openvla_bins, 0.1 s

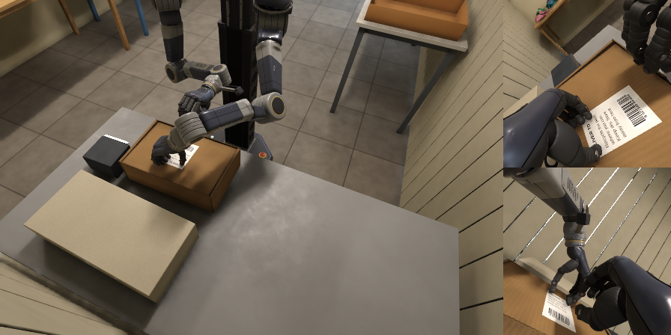R -202 -153 958, -35 93 6, -23 -2 -97, 18, tips 15 30 124, 21 63 125, 4 63 125, -12 63 121, -28 66 109. L -257 -26 926, 0 60 80, 92 32 -24, 41, tips 15 -19 124, 21 -74 125, 4 -75 125, -12 -75 122, -27 -77 109. Base. Camera 1642, 4 -59 -81

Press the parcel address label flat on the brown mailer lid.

120 126 130 132 129 127 92 128 121 128 128 135 128 128 134 128 128 134 127 127 134 128 128 128 128 128 128 128 117 128 128 128 128 128 128 128 128 128 128 128 128 128 128 128 128 128 128
